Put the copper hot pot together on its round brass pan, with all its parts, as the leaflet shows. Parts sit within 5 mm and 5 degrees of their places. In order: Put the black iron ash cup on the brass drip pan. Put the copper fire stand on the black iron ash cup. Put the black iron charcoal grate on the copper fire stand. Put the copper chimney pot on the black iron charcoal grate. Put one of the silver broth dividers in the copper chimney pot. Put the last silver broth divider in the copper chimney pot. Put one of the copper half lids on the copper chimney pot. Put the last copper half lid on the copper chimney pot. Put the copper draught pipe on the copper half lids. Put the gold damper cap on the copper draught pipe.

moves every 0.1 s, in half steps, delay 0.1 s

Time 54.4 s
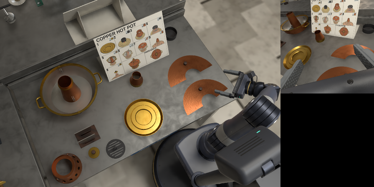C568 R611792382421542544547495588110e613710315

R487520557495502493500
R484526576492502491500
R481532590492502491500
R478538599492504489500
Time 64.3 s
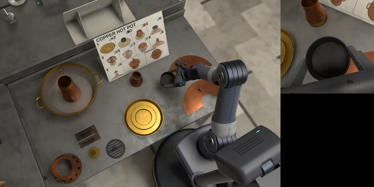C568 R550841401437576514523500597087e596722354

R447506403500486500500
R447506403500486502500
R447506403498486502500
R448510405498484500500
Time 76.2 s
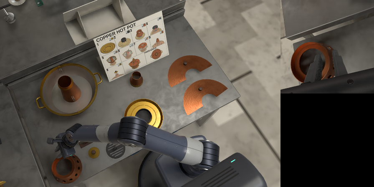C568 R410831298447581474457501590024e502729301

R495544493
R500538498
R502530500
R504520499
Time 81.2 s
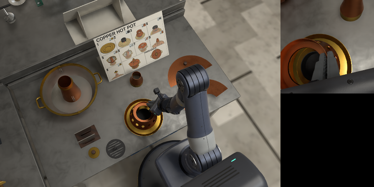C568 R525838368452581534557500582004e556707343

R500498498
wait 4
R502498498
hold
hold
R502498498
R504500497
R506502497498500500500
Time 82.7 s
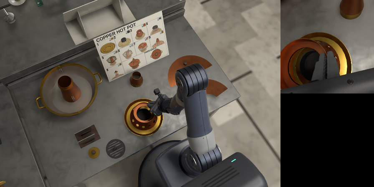C568 R526840368452581534557500582004e555709345

R501508496
R502508498
R502506498
R502504498
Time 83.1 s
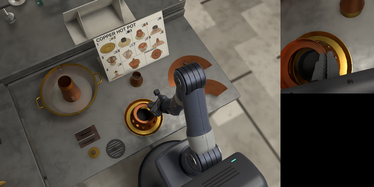C568 R526842368452581534557500582004e555711347

R502502498
hold
hold
R502500498498500500514
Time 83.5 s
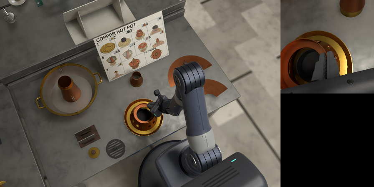C568 R526843368452581534557500582004e554712348

hold
hold
hold
hold
hold
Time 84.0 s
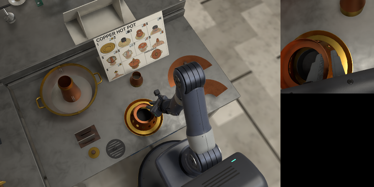C568 R526843368452581533557501582018e555712348

R500496500
R500492500
R502482500
R502470498502498500500
R497460494
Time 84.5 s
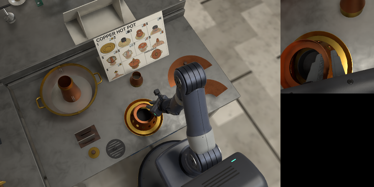C568 R526840368451581533557501582018e556708344

R490456488502496500504
R477458469504488499500
R461462452504480499504
R446472434502474500500
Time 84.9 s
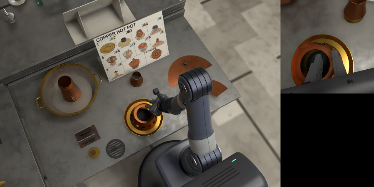C568 R522831363450580532551498586026e556700333

R438484419500468498505
R432494412500464498500
R432504410500464498504
R432514408498464498500
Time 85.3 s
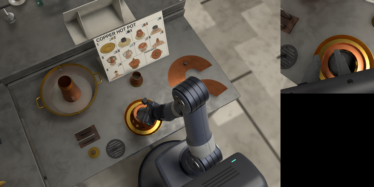C568 R507828346445581519529497596035e547698323

R434522410496464499503
R436530411496464499500
R441534415496466499500
R446536422498470498500
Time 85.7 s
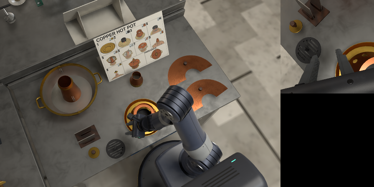C568 R492834326444583503503499600038e533703317

R454534433498474498500
R467528451498480498500
R478522467498486500500
R491512481
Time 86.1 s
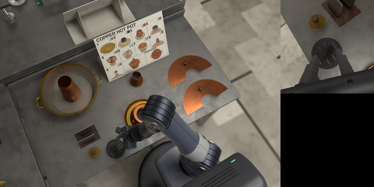C568 R483841313446584492485500599038e523709313

R497506492500496500500
hold
hold
hold
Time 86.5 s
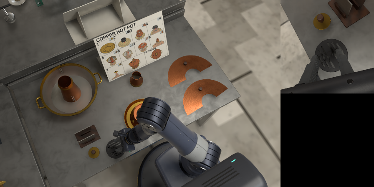C568 R482842311446584490482500598038e522710313

hold
hold
R502498502
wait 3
R500504500
R496512499
R489526496
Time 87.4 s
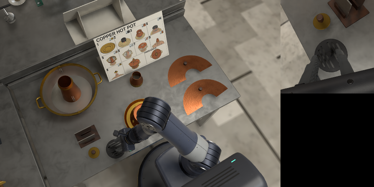C568 R481842311446584490482500598038e522710313

R485540494
R487546496
R492544499
R498538500
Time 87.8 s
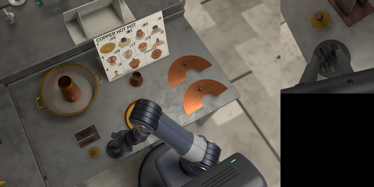C568 R478851310446584490482500598038e514718314

R502532500
R504520499
R502510500
hold
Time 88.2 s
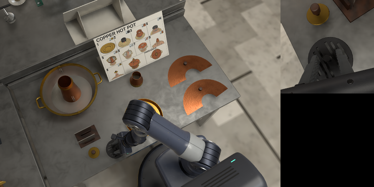C568 R478858310446583490482500598038e509725316

hold
R500498500500500500462
hold
R502498500
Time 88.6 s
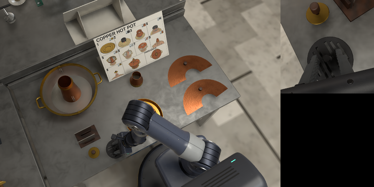C568 R478858310446584490482500598033e509725316

hold
hold
hold
hold
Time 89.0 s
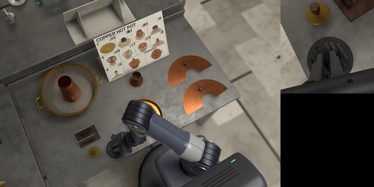C568 R478858310446584490482500598013e509725316

hold
R502496500
R502490502
R503476504
R507462507500500502500
R519442517
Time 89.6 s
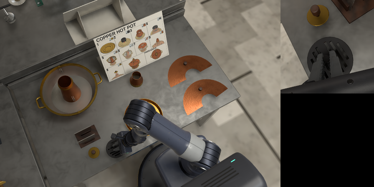C568 R478854311446583490482500598013e512721316

R531426529500502500500
R543418541
R551414550500502500500
R556420555500504502500
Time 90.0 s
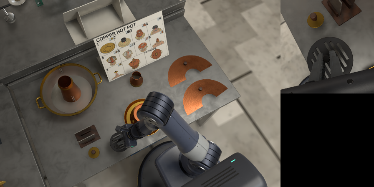C568 R486839318446584491483500599013e525709317

R557430559
R560444567502504502500
R563464573
R566486576
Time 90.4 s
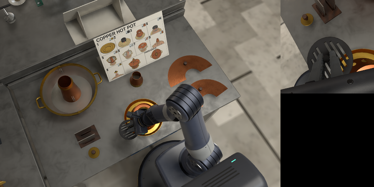C568 R501825334445583493486499599013e550696320

R564506578500498498500
R557522574
R547530565498498498500
R539528550498496498500
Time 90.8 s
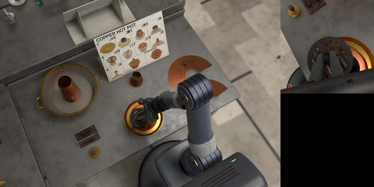C568 R512828348446584492485499599013e555698329

R528520536
R516510522
R508502509
hold
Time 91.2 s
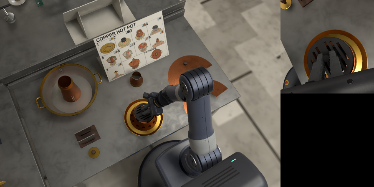C568 R517832355447584491483500599013e558703338

R502498500
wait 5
R502498498
hold
hold
hold
R502498500500498502500
R502502500
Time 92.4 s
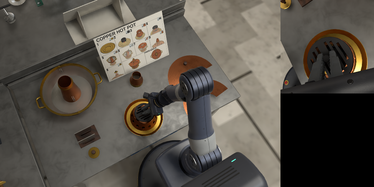C568 R517832355447584491483500599013e558703338

R502504500
R502506500
R502508500
R502508500
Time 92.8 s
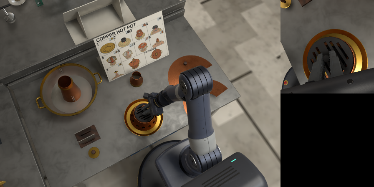C568 R517834355446584490482500598013e558704340

R502506500
R502506498
R502508498
R502508500
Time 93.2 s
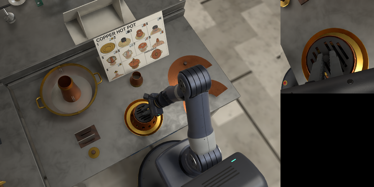C568 R518836355446584490482500598013e557706342

R502508500
R502508500
R502506500
R502506500
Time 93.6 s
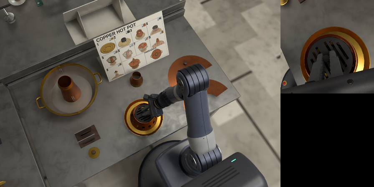C568 R518838355446584490482500598013e556707344

R502504498502500502500
hold
hold
R500500500500500500500
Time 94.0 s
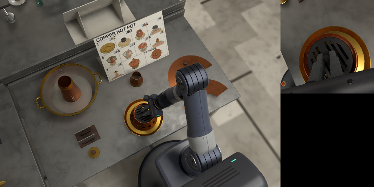C568 R518839355446584491482499598013e556708344

hold
hold
hold
R502498500
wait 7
R502500500500500500517
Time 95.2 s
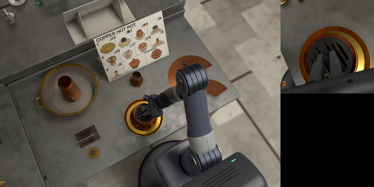C568 R518839355446584491482499598013e556708344

hold
R500500500
hold
hold
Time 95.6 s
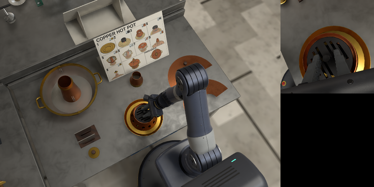C568 R517840355446584491482500598030e556708345

hold
R502496500
R502492500
R502480498
R500468498
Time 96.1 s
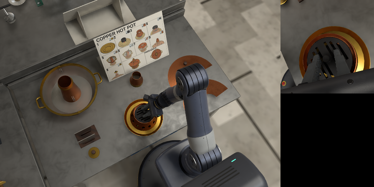C568 R518838355446584491483500598030e557707343

R494458499500500502500
R484452501500502502507
R464452504500506502500
R443454512498508502512
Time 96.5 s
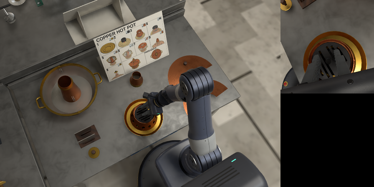C568 R515829355445583492484499599037e558700334

R423458523498508502500
R410464531498510500511
R403468537498512500500
R399470539500512500511
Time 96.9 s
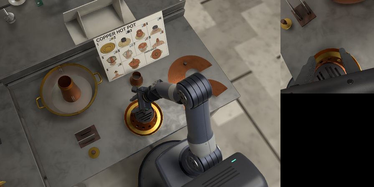C568 R497820361444583494491501600057e551699329

R399470537500514500500
R399472537500514502511
R399472537500514502500
R399472537500514502511
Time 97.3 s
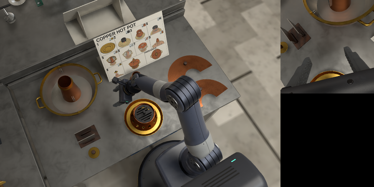C568 R474814370444583499500501600077e542703328

R397472538500516502500
R397474538500516502511
R398474535501516504500
R398472535501518504500
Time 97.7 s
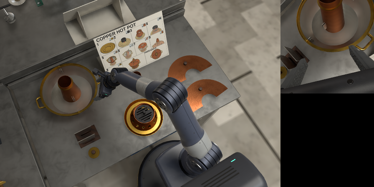C568 R454809377444583505510501599096e535708329

R398474535501518504500
R400476533501518504500
R410480531503518504500
R421484527503516504500
